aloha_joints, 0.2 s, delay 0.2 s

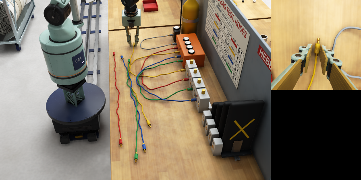R joints -21 28 139 30 16 -127, 465 213 832, -7 12 -99, 88 48 -1, 24. Torso joints 34. Base. Camera 1419 -1261 1895, -41 64 -65, 86 51 -4
[-0.358, 0.485, 2.434, 0.516, 0.284, -2.212, 0.13, 0.034, 0.000, 0.000, 0.000]

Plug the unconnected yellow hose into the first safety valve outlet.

[-0.360, 0.491, 2.438, 0.533, 0.270, -2.229, 0.13, 0.034, 0.000, 0.000, 0.000]
